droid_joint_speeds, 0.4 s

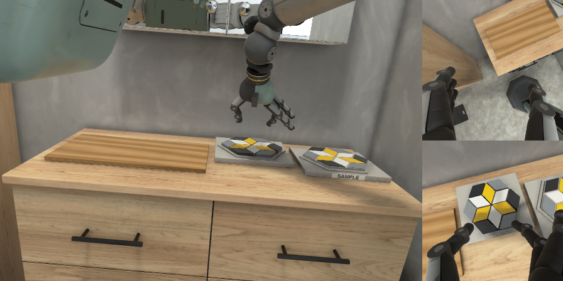R joints 96 60 -112 105 -55 -28 -127, 623 -363 131, 52 -12 -85, -23 -97 0, 69, tips 0 -44 145, 23 102 129, 0 42 147, -23 103 129. L joints -54 107 86 144 -84 10 -138, 425 264 334, 41 -13 -90, -51 -85 -11, 126, tips 0 76 145, 23 -74 147, 0 -74 147, -23 -74 147. Torso joints 818. Base. Camera -208 -209 315, 96 -4 -29, -2 -100 7

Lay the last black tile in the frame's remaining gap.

done
